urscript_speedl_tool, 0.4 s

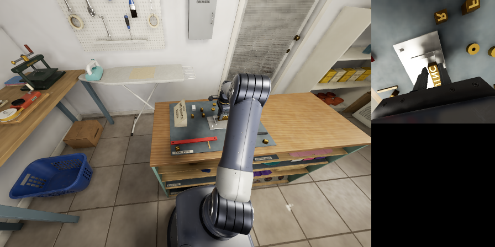R 235 606 600, -1 100 -1, -10 1 100, 28. Base. Head -6 49. Camera 655, 0 75 66, 100 0 0

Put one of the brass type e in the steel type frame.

speedl(in_tool([-0.060, -0.054, -0.047, 0.00, -0.01, 1.33]), a=5)
rq_move(190)
set_base([0.000, 0.000, 0.000])
set_head([0.00, 0.00])
